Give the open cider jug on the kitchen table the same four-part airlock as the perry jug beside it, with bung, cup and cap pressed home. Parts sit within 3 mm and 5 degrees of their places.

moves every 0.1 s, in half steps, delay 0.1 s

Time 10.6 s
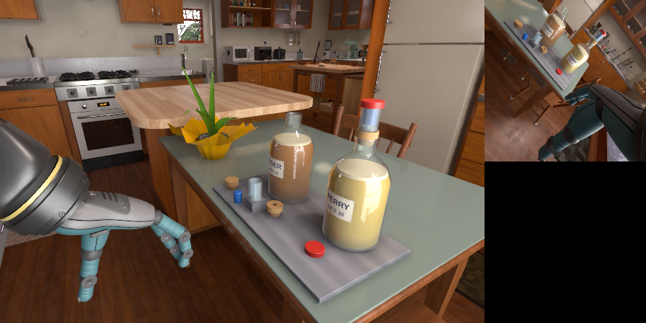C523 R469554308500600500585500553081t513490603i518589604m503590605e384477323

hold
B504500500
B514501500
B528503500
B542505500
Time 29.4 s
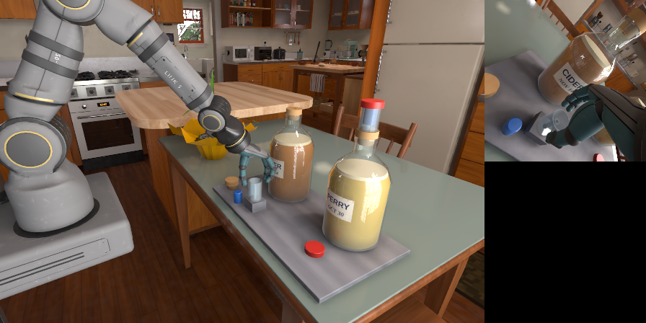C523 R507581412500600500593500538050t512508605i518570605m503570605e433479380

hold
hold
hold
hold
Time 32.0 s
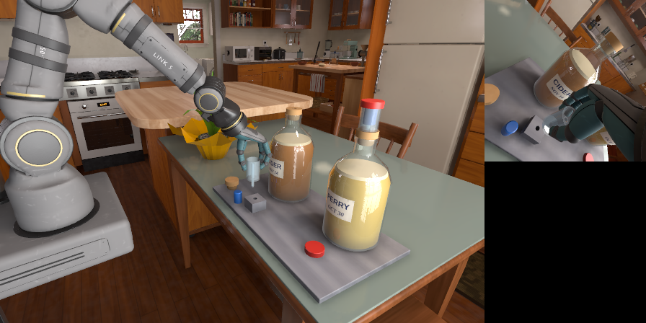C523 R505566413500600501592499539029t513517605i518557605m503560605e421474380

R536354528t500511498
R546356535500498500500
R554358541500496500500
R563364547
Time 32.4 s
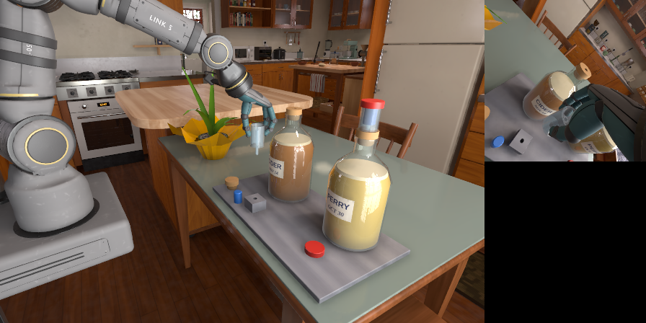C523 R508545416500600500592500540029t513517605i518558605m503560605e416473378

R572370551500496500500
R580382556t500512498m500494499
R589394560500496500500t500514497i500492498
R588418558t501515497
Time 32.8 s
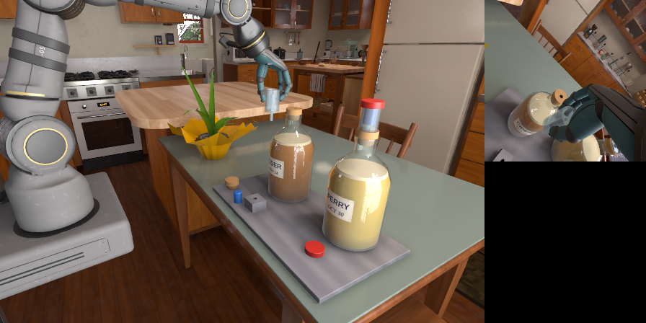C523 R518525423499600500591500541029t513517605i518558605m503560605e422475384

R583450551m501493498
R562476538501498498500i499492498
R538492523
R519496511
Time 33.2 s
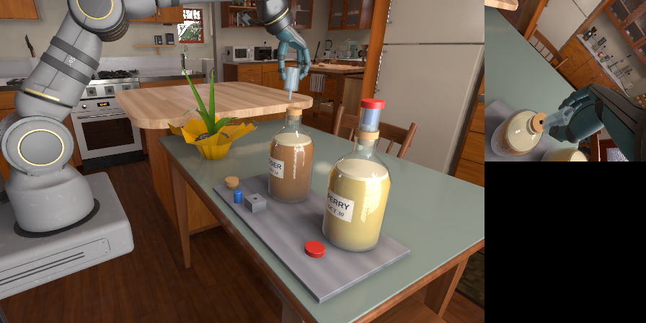C523 R531515431499600500591501542029t513517605i518557605m503560606e436484393

hold
Rt500510498i499495499m501494498
hold
hold
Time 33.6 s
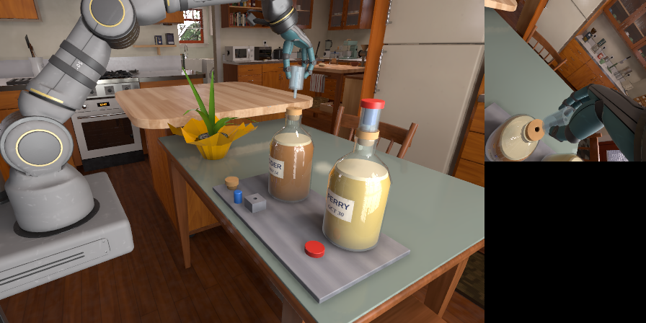C523 R533515432500600500590500543029t513517605i518557605m503560606e439486394

R497514501500500496500t500511498m500495498e485494509
R497526503497500492500e475488509
R496536505
R497538503
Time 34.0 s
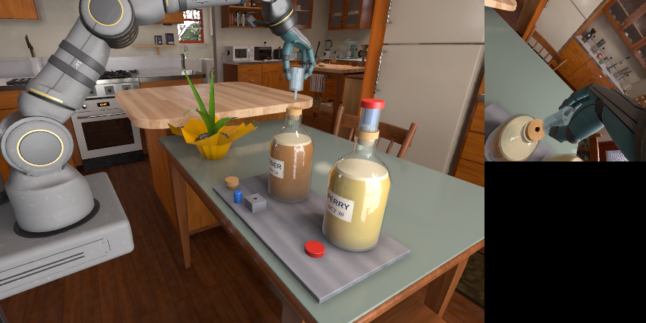C523 R533516432501600500590499543029t513517605i518558605m503559605e437486394

R500536500
R500532500
R501528498
R501524498
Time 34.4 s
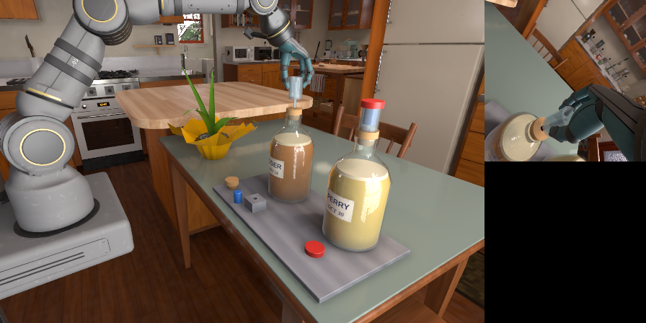C523 R533522433503600499590498543029t513517605i518558605m503559605e435484395

R501524498t500512498i500493498
Rt501514497i500492498m500494499
Rt501515497
hold
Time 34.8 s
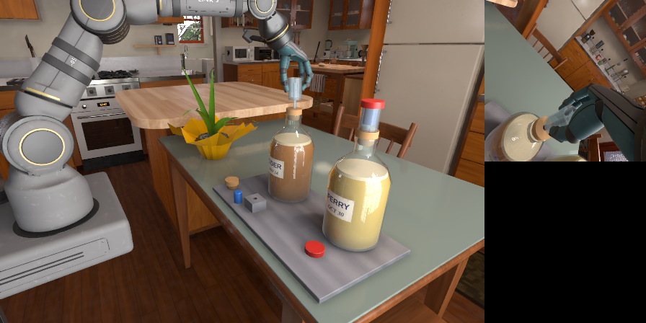C523 R532523433504600499590497543029t513517604i518557605m503559605e434484395

hold
R503502497
R503488497
R503474497
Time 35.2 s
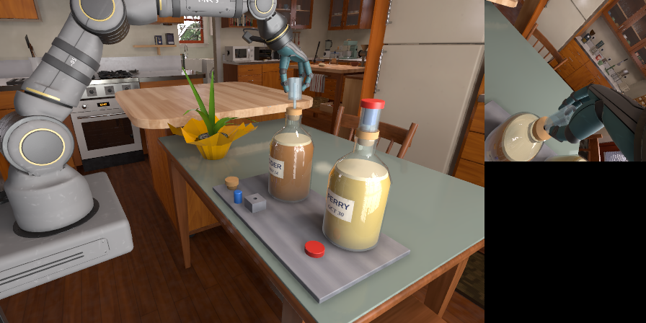C523 R532523433504600499590497543028t513517604i518557605m503559605e434484395

R503462497
R501454498t500512497i499494498
R501456498t500510498i499495499m501494498
R500470500
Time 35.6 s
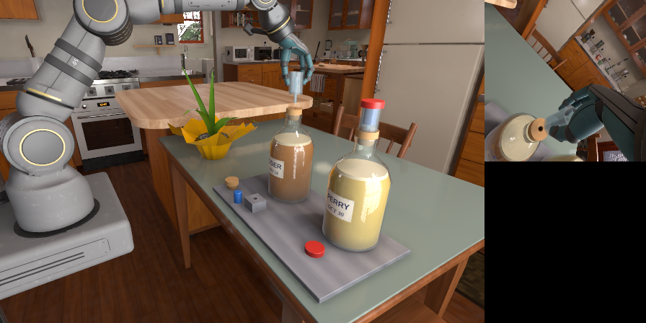C523 R533518433503600499590498543029t513517604i518557605m503560605e435484395

R500482500
hold
hold
hold
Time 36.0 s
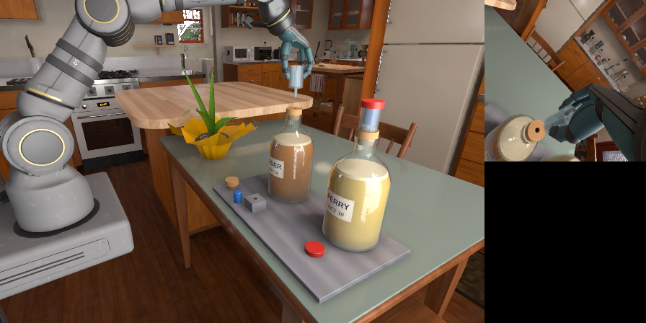C523 R533515433503600499590498543029t513517604i518557605m503560605e436485394

hold
R501514498504500502500
R501528498507500503500
R501538498509500504500
R501540498
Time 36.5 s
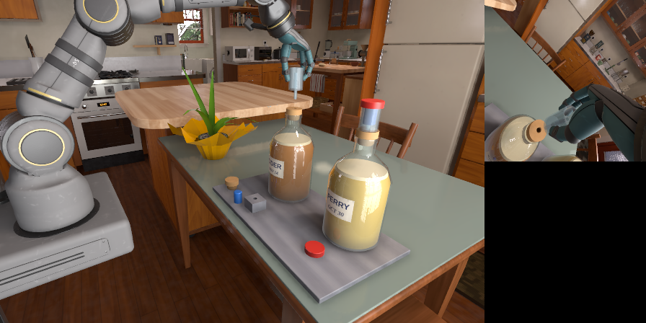C523 R533517433502600500590498543029t513517604i518557605m503560605e436485394

R501536498
R500532500
R500530500
R500526500
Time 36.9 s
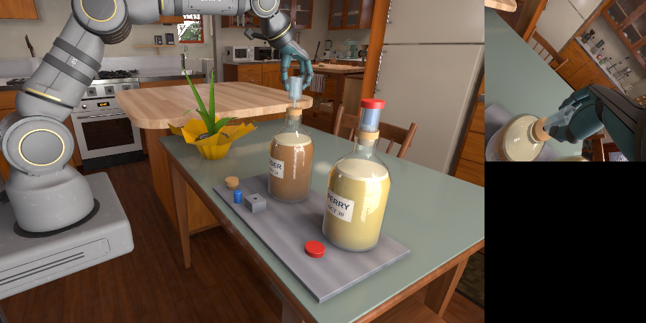C523 R533523433502600503590497543029t513517604i518557605m503560605e435484394

R500520500
hold
hold
hold
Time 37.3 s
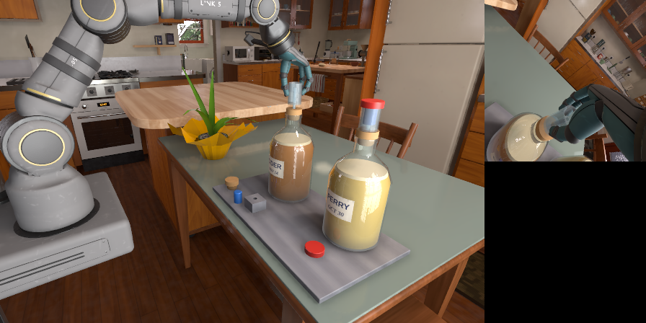C523 R532526433502600503590497543029t513517604i518557605m503560605e435484394

R501500498
hold
R501500498t500513498i499493498m500493498
R501508498t501521495i499487496m500491497
R501518498t502527492i499484495m501489496
R500526500
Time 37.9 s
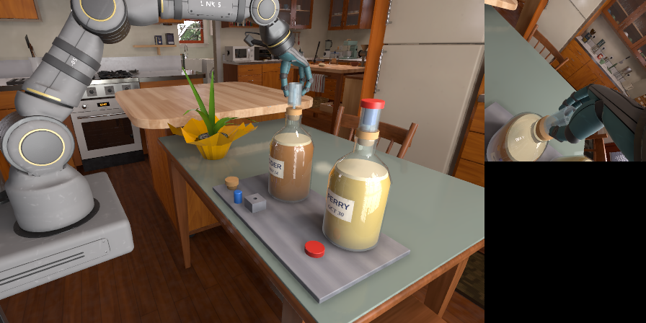C523 R532526433502600503590497543028t513517605i517557605m503559605e435484394

R500530500t502527491i499484495m501488496
R500532500
R501534498t502529490i499483494
R501534498t502532488i500480492m501486495
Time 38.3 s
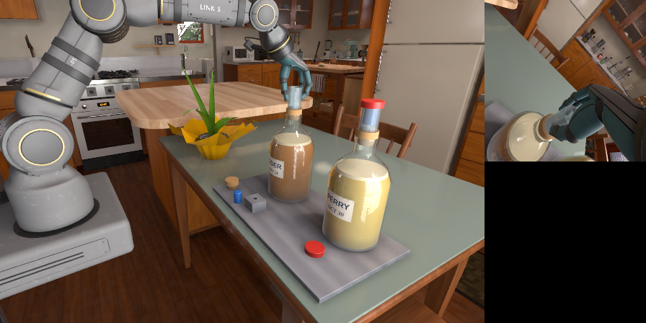C523 R532529433502600503590496543027t513518604i517556605m503559605e435483394

Rt504535485i500478491
R503530499t504536485i499477491
Rm500485495
Rt503535485
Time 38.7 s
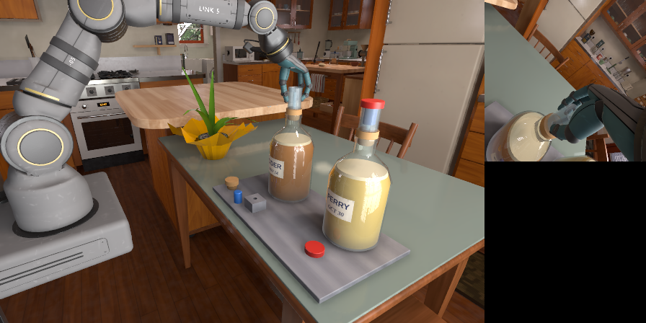C523 R532530433503600503590496543024t515521604i518555605m504560605e435484394

hold
R504516491t499532485i501479491m501484495
R501492494t499517491i501487494m500488497
R501478494m500489497
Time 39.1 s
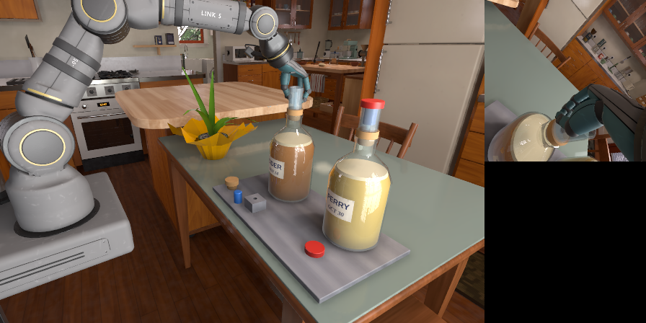C523 R533532434502600503590497543000t518539598i515545602m504552603e435484394

R501476494t499516491i502485493
Rt499517490i500483492m501490496
Rt499517491i500482492
Rt499517491i500481491m500492497
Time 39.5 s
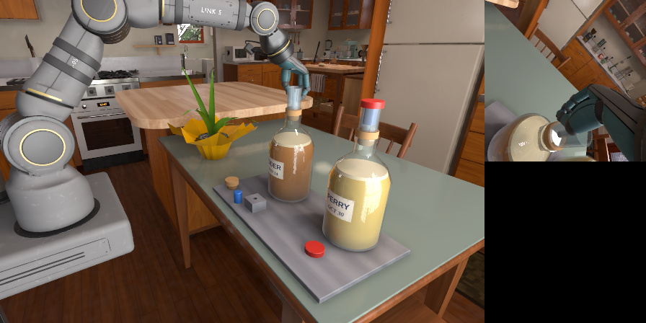C523 R533530433502600503590497543000t519541598i516546603m504546602e435484394

Rt499518490i499480490m500492497
Ri499479489m500491496
Rt499519489i499478489
hold
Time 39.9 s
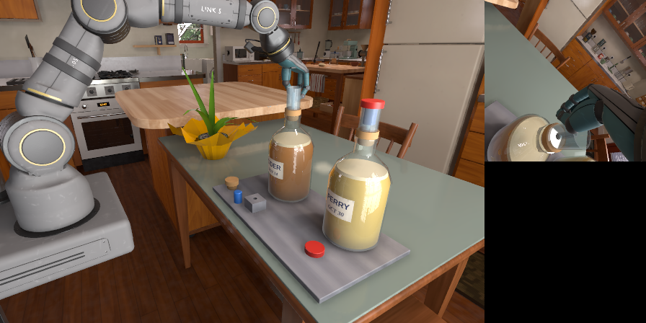C523 R533530433502600503590497543000t519542599i517546604m503543603e435484394

R500498496t498516490i499480490m501495497
R500502496t496500499i500494497m501505501
Rt495479505i501512501m500518503
Rt495471505i500519501m500519503
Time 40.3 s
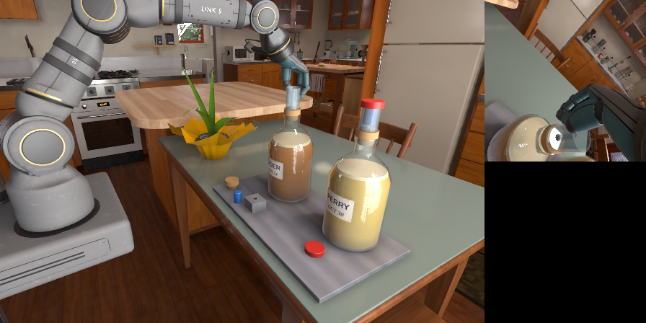C523 R533530433502600503590497543000t518542600i517547605m503543602e435484394

R500492496t495469504i500518501m500521501
R501470494t494474500i500511500m501512500
R493442491t494492500i500497500m500498500
R471418486500498500500t499502500i500499500m500497500
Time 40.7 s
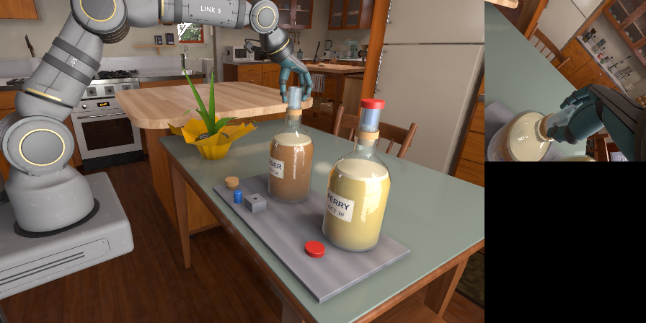C523 R532529433502600503590497543043t513511605i517565606m503567605e435484394

R443422475500496500500t501507500i500499500
R411454464497492501500
R390500457497490501500t501504500
R387552458497488501500
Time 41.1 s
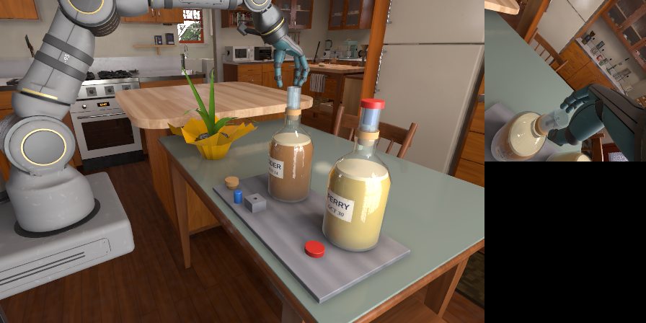C523 R524518430502600502589497545038t512514604i518564606m503565605e426477387

R396588464499486502500
R409612469499486502500
R420626474499486502500
R431634479497488503500
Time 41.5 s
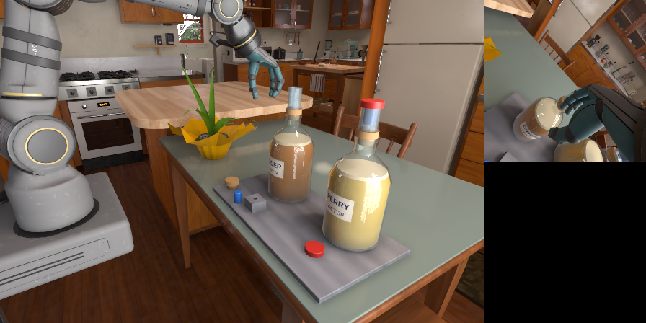C523 R511528425502600502587498550036t513515605i518564606m503564605e417473379

R441640481497488503500
R450644485497488503500
R460646487499486502500
R468648488499486502500
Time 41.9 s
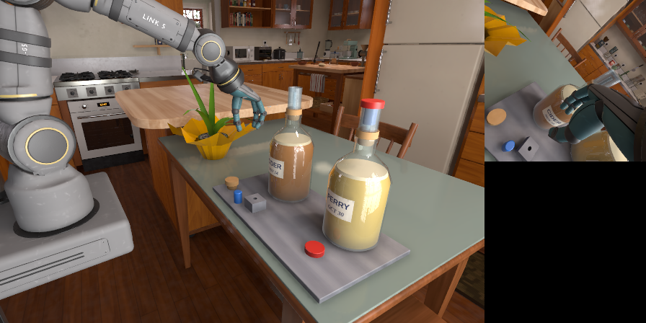C523 R501548422501600501583499555036t513515605i518564606m503564605e414472376

R474648489499488502500
R481646489497490501500
R487636490
R492614492498496499500
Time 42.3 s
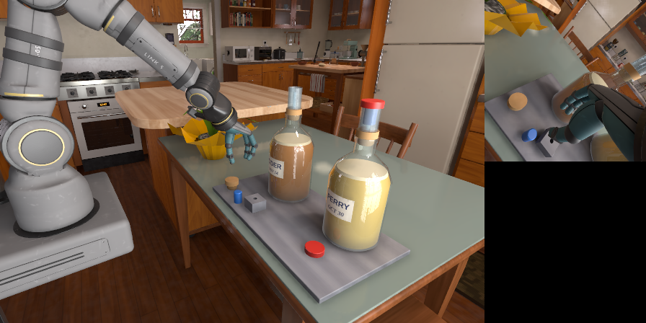C523 R496570421500600501579500561036t513515605i518564606m503564605e420474381

R496584494
R499550497
hold
hold
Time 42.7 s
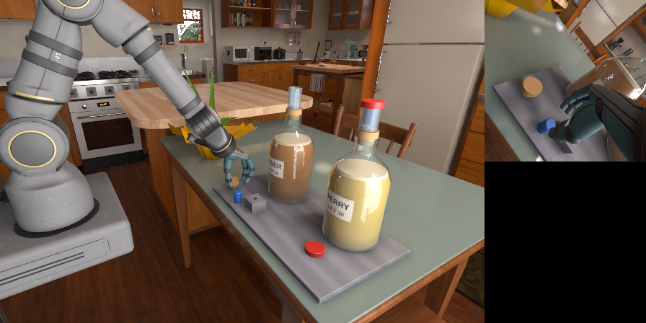C523 R495585420500600500578500562036t513515605i518564606m503564605e430478383

hold
hold
hold
R498510499
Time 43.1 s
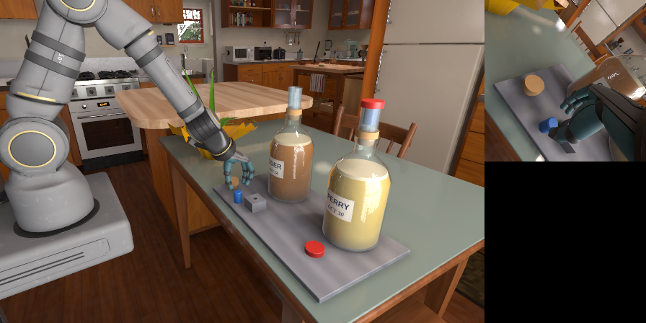C523 R495586420500600500578500562036t513515605i518564606m503564605e430478384

R496522498
R496532498
R499534497
R501526498
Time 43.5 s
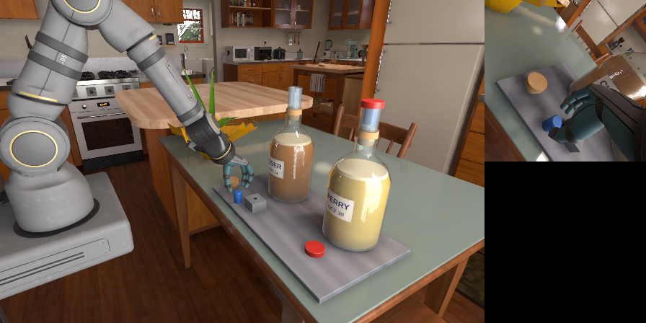C523 R494589420500600500578500562036t513515605i518564606m503564605e431479385

hold
hold
hold
hold
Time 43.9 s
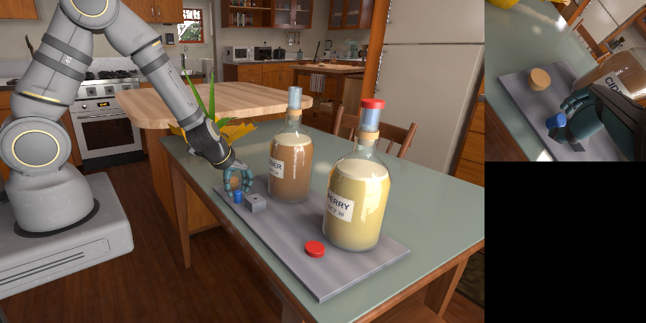C523 R495591420500600500578500562036t513515605i518564606m503564605e433480388

hold
Rt500504500i500494500m500495500
hold
Rt500504500i500494500m500495500
Rt500504500i500494500m500495500
Rt500504500i500494500m500495500
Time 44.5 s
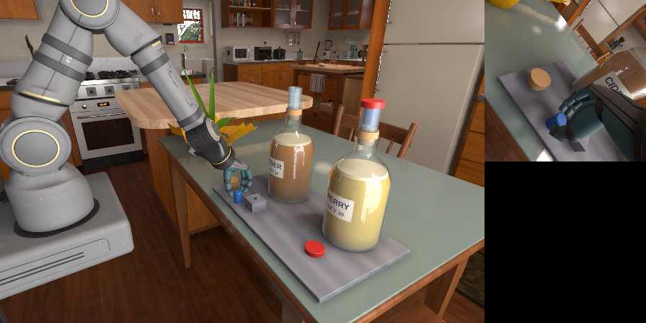C523 R495591420500600500578500562028t513519605i518558606m503559605e433480388

Rt500505500i500493500m500495500
Rt500505500i500493500m500495500
Rt500500499i500497500m500495500
Rt500502499i500497499m500499500
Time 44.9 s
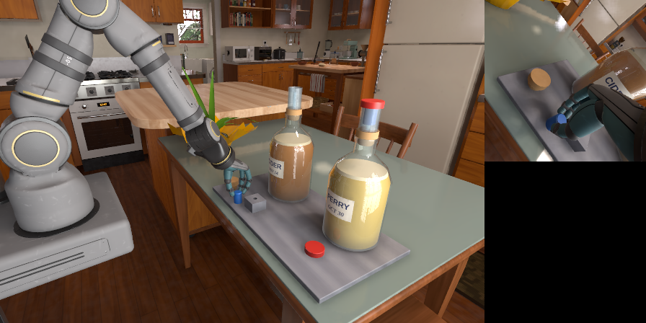C523 R495591420500600500578500562018t513522605i518552606m503554605e433480388

Rt500507498i500495498m500499499
Rt501513497i500493497
Rt501513497m500497498
R498488499
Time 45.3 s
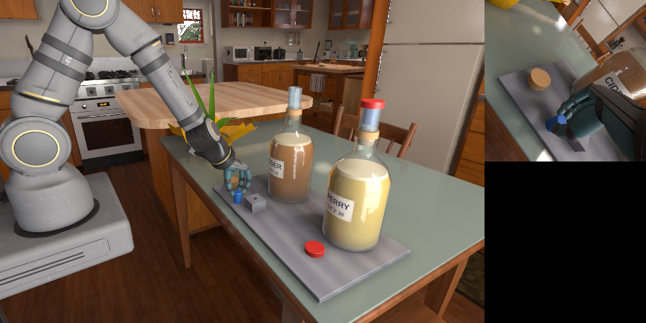C523 R495591420500600500578500562016t512523604i518550605m503553605e433480388

R496466498i499493498
R495440496
R496416494500502500500m501496499
R501400492500506500500
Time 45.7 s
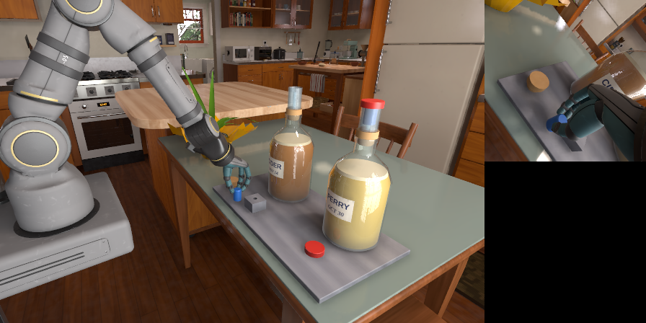C523 R494588420500600500578500562015t513524604i518550605m503553605e431479385

R509388493500508500500
R517380496500510500500
R524370500500510500500
R532362501497512501500
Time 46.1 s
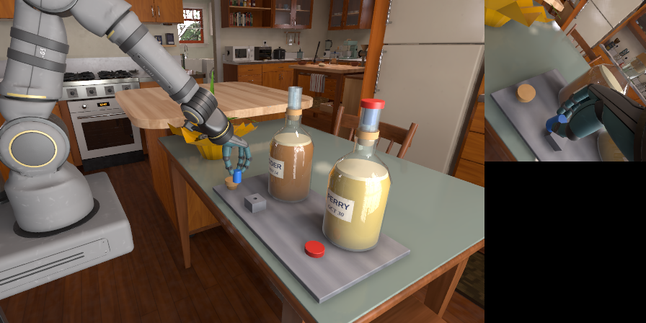C523 R495572419500600501580499561015t513524604i518550606m504553605e421474379

R539358501497514501500
R546356505497514501500
R551356507498514499500
R556356511498514499500
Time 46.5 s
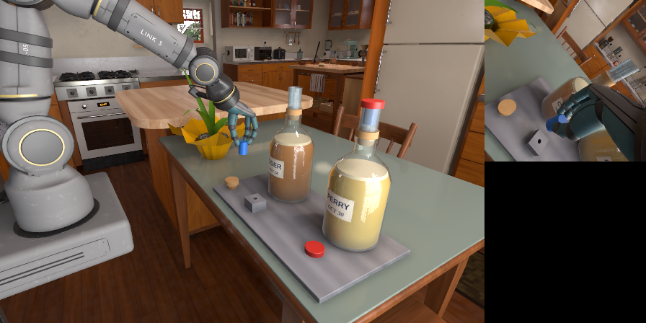C523 R500549420500600500583500555015t512524604i518550605m504553605e414472375

R561358515500514500500
R566360518500514500500
R573366523500512500500
R582372527500512500500
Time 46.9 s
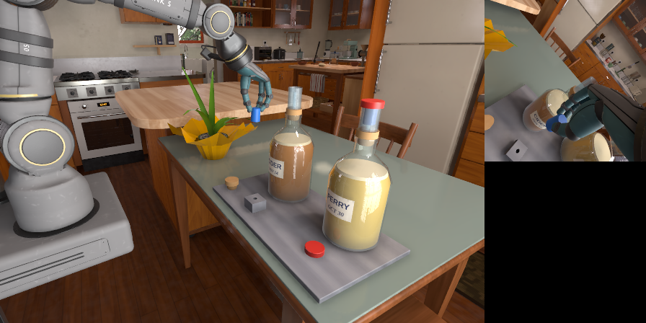C523 R508531422500600500586500550015t512524604i518550605m504553605e415472377

R592386535500512500500
R604404542500510500500t502511497
R603432544501508498500
R591462541
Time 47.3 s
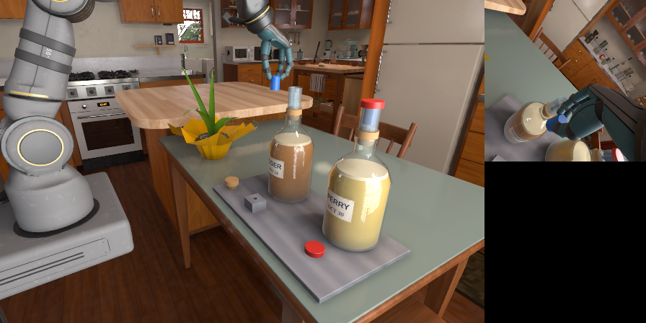C523 R521513426499600500590501545015t513524604i518550605m504553605e426477385

R566486533
R540498519
R519500511
hold
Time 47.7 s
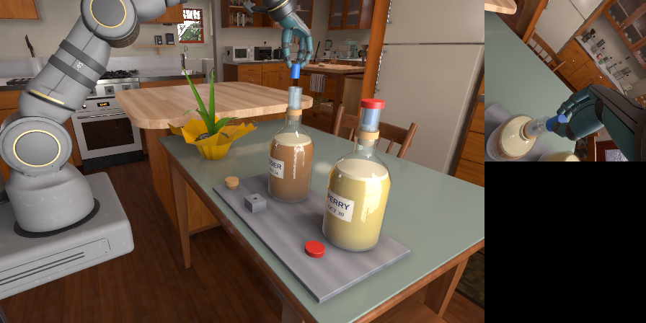C523 R532509432500600500590500543015t513524604i518550606m504553605e440486392

hold
hold
hold
R497512501500500496500
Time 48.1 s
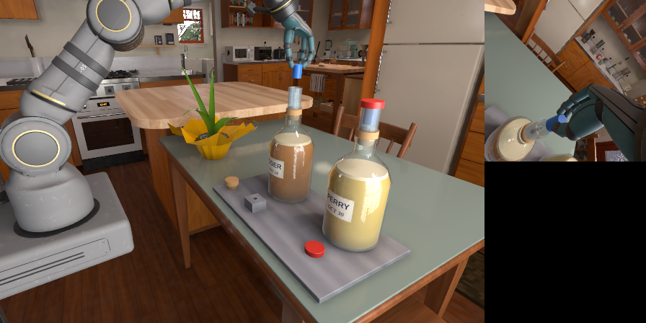C523 R533509432500600500590500543015t513524604i518550606m504553605e442487392

R495526502499500491500
R493540501e460474502
R495548502
R498550499
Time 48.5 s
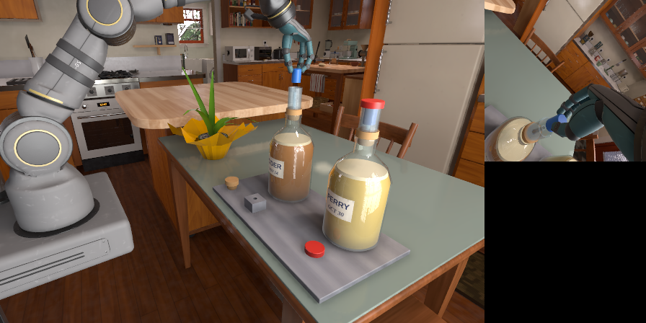C523 R533512433503600500590497543015t513524604i518550606m504553605e438485392

R500546500
R501534498
R500520500
hold
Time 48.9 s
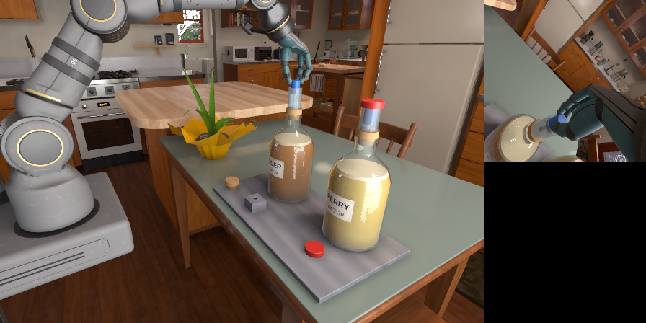C523 R532519433504600500590496543015t513524604i518550606m504553605e435483392

hold
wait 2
Rt501505499i500496499m500498499
Rt500501500i500499500m500499500
Rt500499500i500501500m500501500
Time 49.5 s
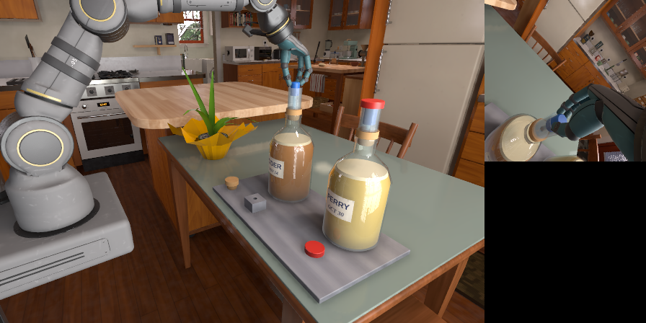C523 R532519433504600500590496543015t513524604i518550606m504553605e435483392

Rt500499500i500502500m500502500
Rt500498500i500502500m500503500
Rt500498500i500503500m500503500
Rt500495500i500509500m500505500
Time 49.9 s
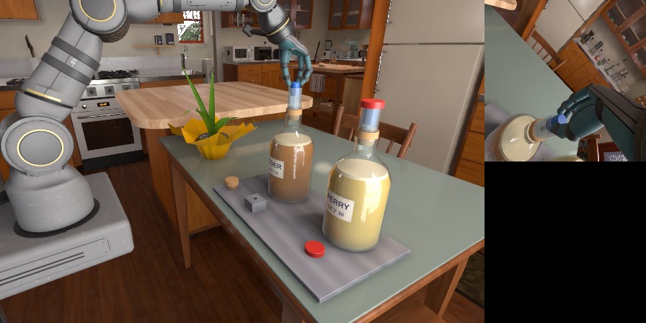C523 R532519433504600500590496543020t513522604i518552606m504555605e435483392

Rt500497500i500508500
Rt500499500
hold
Ri500500499
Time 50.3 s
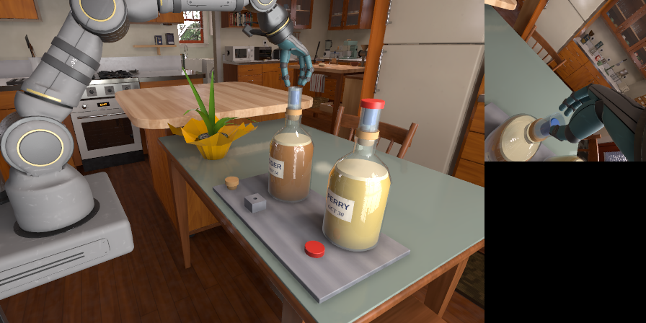C523 R532519433504600500590496543029t513518604i518560606m503560605e435483392

hold
hold
hold
R499496497t500499500
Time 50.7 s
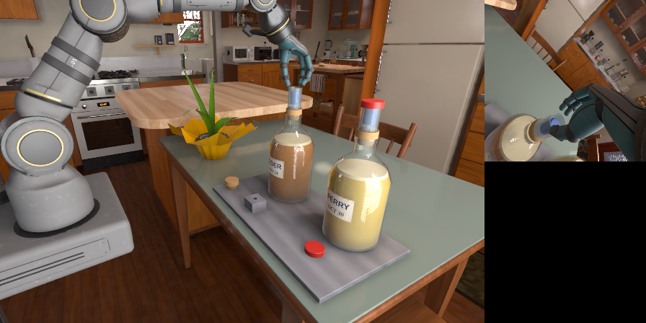C523 R532519433504600500590496543029t513519604i518560605m503560605e435483392

R494478493t500494500i500506500m500506500
R486460483500502500500t500488500i500512500m500512500
R476464450500512500500t500488500i500512500m500512500
R464484417502522501500
